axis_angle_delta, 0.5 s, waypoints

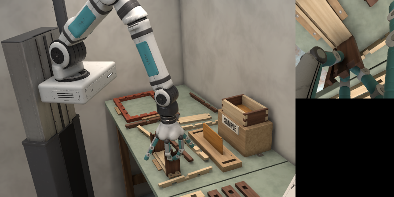R 494 -92 88, 1 0 -100, 58 -82 1, 13, tips 0 -15 146, 96 -31 142, 8 11 146, -8 12 146, -94 -30 144. Camera 805 -1127 787, -32 86 -39, 95 31 -10

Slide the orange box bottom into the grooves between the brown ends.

position: 0.1 0.1 2.2; rotation: -0.03 0.03 1.00 0.5; gripper: 3.0; thumb: 0.0 -0.8 0.0; index: 1.5 -0.5 -1.2; middle: 0.6 0.7 0.0; ring: -0.5 0.6 0.0; little: -1.7 -0.6 -1.3
